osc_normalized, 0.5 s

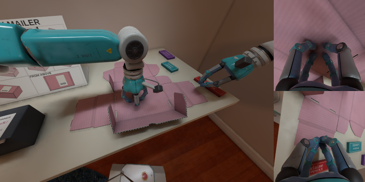R 446 -273 66, 9 62 -78, 99 -16 -1, 1, tips 0 -7 124, 8 0 124, 0 7 124, -8 0 124. L 401 -4 15, 0 0 -100, -97 -22 0, 25, tips 0 20 123, 19 0 123, 0 -18 123, -19 0 123. Base. Head 2 46. Camera 165 -29 311, 69 5 -72, 4 -100 -3

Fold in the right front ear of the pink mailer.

[0.101, -0.153, -0.243, -0.040, 0.010, -0.087, 1.00, 0.000, 0.015, -0.014, -0.019, 0.000, -0.010, 0.000, -0.020, -0.011, 0.022, 0.000, -0.011, 0.000, 0.000, 0.000, 0.000, 0.000, 0.000, 0.44, 0.000, 0.000, 0.000, 0.007, 0.000, 0.000, 0.000, -0.006, 0.000, 0.000, 0.000, 0.000, 0.000, 0.000, 0.000, 0.000, 0.000]
